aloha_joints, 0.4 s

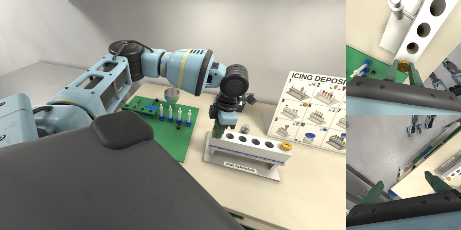R joints 4 131 41 106 -44 98 -141, 349 -314 1304, 0 0 -100, 0 100 0, 110. L joints 112 44 -98 106 93 -85 -162, 464 205 1014, 0 0 -100, -68 -73 0, 28. Torso joints 482. Base. Head 48 43. Camera 114 62 1410, 49 55 -68, 75 -67 0
[1.949, 0.763, -1.705, 1.847, 1.626, -1.490, -2.819, 0.25, 0.070, 2.290, 0.722, 1.851, -0.765, 1.711, -2.455, 1.00, 0.482, 0.000, 0.000, 0.000, 0.842, 0.744]

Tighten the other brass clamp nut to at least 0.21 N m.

[1.945, 0.764, -1.700, 1.845, 1.624, -1.493, -2.891, 0.15, 0.069, 2.291, 0.723, 1.851, -0.765, 1.710, -2.455, 1.00, 0.482, 0.000, 0.000, 0.000, 0.841, 0.745]
